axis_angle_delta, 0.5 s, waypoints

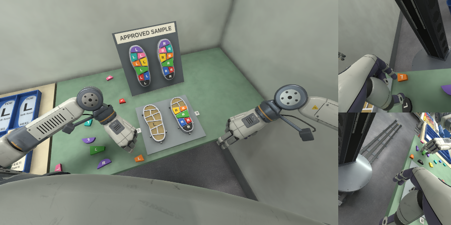R 365 -188 107, 0 1 -100, -49 87 1, 86, tips 15 -4 124, 24 98 126, 6 98 126, -10 40 66, -22 39 60. L 286 206 75, -2 -4 -100, 52 86 -4, 20, tips 15 -22 125, 15 -72 126, 6 -44 74, -10 -40 66, -21 -39 60. Base. Head 10 57. Camera 118 12 625, 53 9 -84, 17 -99 0

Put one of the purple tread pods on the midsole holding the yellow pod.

right position: 0.0 0.0 0.0; gripper: 8.7; thumb: 0.0 0.0 0.0; index: 0.0 0.0 0.0; middle: 0.0 0.1 0.0; ring: 0.0 0.0 0.0; little: 0.0 0.0 0.0
left position: -5.9 9.1 -1.3; rotation: 0.09 -0.05 -0.99 23.0; thumb: 0.0 0.0 0.0; index: 0.0 0.0 0.0; middle: 0.0 0.0 0.0; little: 0.0 0.0 0.0
base: 0.0 0.0 0.0
